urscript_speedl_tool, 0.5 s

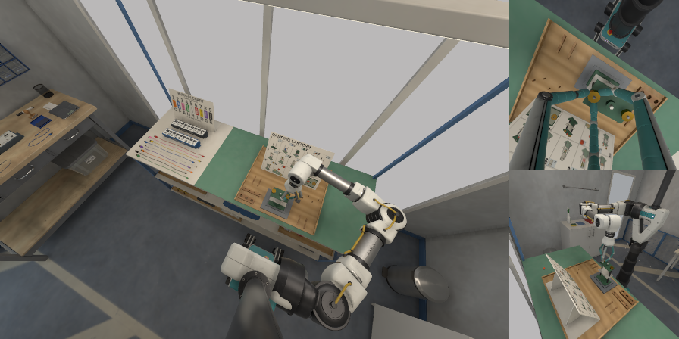R 187 935 330, 0 100 0, -92 0 39, 19, tips 0 -17 198, 14 7 199, -14 7 199. Base. Camera 1137, 0 88 48, 100 0 0

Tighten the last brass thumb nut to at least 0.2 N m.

speedl(in_tool([0.001, -0.001, 0.000, 0.00, 0.00, 0.00]), a=5)
rq_move(214)
set_thumb([0.000, -0.028, 0.006])
set_index([0.035, 0.016, 0.010])
set_middle([-0.031, 0.019, 0.011])
set_base([0.000, 0.000, 0.000])
